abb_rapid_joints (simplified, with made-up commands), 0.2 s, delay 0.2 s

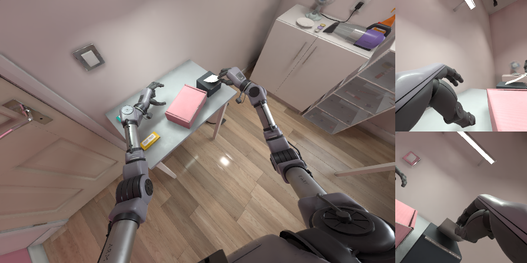R joints 23 30 87 77 -30 -44, 697 -375 135, 74 27 -62, 58 21 79, 0, tips 15 40 124, 21 51 125, 5 51 125, -12 41 60, -27 39 54. L joints 47 -11 50 68 -42 -42, 748 -48 99, 28 -77 -57, -75 19 -63, 78, tips 15 -1 124, 25 -93 126, 5 -93 126, -11 -40 66, -27 -38 59. Torso joints 456. Base. Camera 216 -25 668, 39 -17 -90, -41 -91 0
T_ROB_R: MoveAbsJ [23.0,30.1,86.6,77.0,-30.1,-44.1], v10, fine, tool0;
T_ROB_R: g_MoveTo 0.0;
T_ROB_R: Set_thumb [15.2,39.9,123.8];
T_ROB_R: Set_index [20.8,51.3,125.5];
T_ROB_R: Set_middle [5.0,50.7,124.7];
T_ROB_R: Set_ring [-11.5,41.0,60.1];
T_ROB_R: Set_little [-27.4,38.9,54.5];
T_ROB_L: MoveAbsJ [46.9,-10.9,49.6,67.6,-41.6,-42.3], v10, fine, tool0;
T_ROB_L: g_MoveTo 77.5;
T_ROB_L: Set_thumb [14.9,-0.5,124.4];
T_ROB_L: Set_index [24.7,-92.6,125.7];
T_ROB_L: Set_middle [5.0,-93.5,125.6];
T_ROB_L: Set_ring [-11.3,-40.1,65.7];
T_ROB_L: Set_little [-27.1,-37.9,59.1];
Set_torso [456.4];
Set_base [0.0,0.0,0.0];

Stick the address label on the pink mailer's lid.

T_ROB_R: MoveAbsJ [26.6,28.1,91.0,66.7,-35.0,-33.6], v300, fine, tool0;
T_ROB_R: Set_thumb [17.1,57.0,117.8];
T_ROB_R: Set_index [19.7,41.0,121.6];
T_ROB_R: Set_middle [5.0,43.6,121.6];
T_ROB_R: Set_ring [-11.6,42.8,56.9];
T_ROB_R: Set_little [-27.5,40.1,52.4];
T_ROB_L: MoveAbsJ [46.7,-10.9,49.8,67.5,-41.7,-42.1], v10, fine, tool0;
T_ROB_L: g_MoveTo 76.9;
T_ROB_L: Set_thumb [15.4,-1.1,124.4];
T_ROB_L: Set_index [24.8,-92.4,125.7];
T_ROB_L: Set_middle [5.0,-93.9,125.6];
T_ROB_L: Set_ring [-11.4,-40.0,65.8];
T_ROB_L: Set_little [-27.2,-37.8,58.6];
Set_base [0.1,0.2,0.0];
